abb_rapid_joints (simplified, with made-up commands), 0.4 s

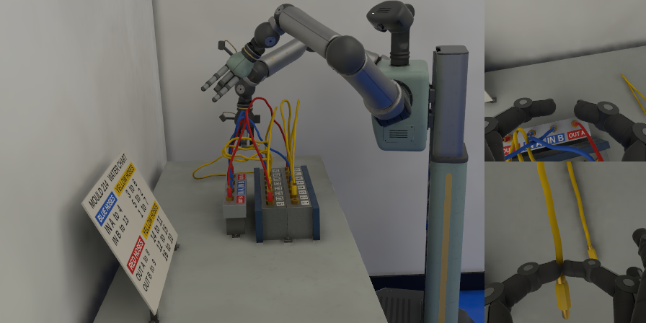R joints 122 -4 -130 73 -56 39 -113, 613 14 119, 6 0 -100, 21 -98 2, 0, tips 0 -13 130, 23 77 145, 0 3 133, -23 77 146. L joints 156 56 -120 109 -75 6 -129, 594 334 402, 70 2 -71, 1 -100 -2, 17, tips 0 18 129, 23 -102 129, 0 -17 131, -23 -102 130. Torso joints 622. Base. Camera 8 2042 726, 28 -91 -30, -96 -28 -5
T_ROB_R: MoveAbsJ [122.0,-4.5,-130.2,73.1,-56.4,38.7,-113.0], v10, fine, tool0;
T_ROB_R: g_MoveTo 0.0;
T_ROB_R: Set_thumb [0.0,-13.0,129.9];
T_ROB_R: Set_index [23.0,76.7,145.4];
T_ROB_R: Set_middle [0.0,3.5,132.5];
T_ROB_R: Set_ring [-23.0,76.6,145.6];
T_ROB_L: MoveAbsJ [155.6,55.7,-119.8,109.2,-75.3,6.0,-129.3], v10, fine, tool0;
T_ROB_L: g_MoveTo 16.9;
T_ROB_L: Set_thumb [0.0,17.9,128.7];
T_ROB_L: Set_index [23.0,-102.4,129.3];
T_ROB_L: Set_middle [0.0,-16.8,130.6];
T_ROB_L: Set_ring [-23.0,-102.3,129.6];
Set_torso [621.7];
Set_base [0.0,0.0,0.0];

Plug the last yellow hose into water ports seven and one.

T_ROB_R: MoveAbsJ [115.5,3.0,-130.2,71.9,-60.3,35.3,-133.2], v300, fine, tool0;
T_ROB_R: Set_thumb [0.0,2.0,119.9];
T_ROB_R: Set_index [23.0,77.4,144.9];
T_ROB_R: Set_middle [0.0,-19.5,113.5];
T_ROB_R: Set_ring [-23.0,77.3,145.1];
T_ROB_L: MoveAbsJ [155.6,55.9,-119.8,109.5,-75.2,5.9,-129.2], v10, fine, tool0;
T_ROB_L: g_MoveTo 17.3;
T_ROB_L: Set_thumb [0.0,18.8,128.9];
T_ROB_L: Set_index [23.0,-102.9,129.5];
T_ROB_L: Set_middle [0.0,-16.1,131.1];
T_ROB_L: Set_ring [-23.0,-102.8,129.3];
Set_torso [622.9];
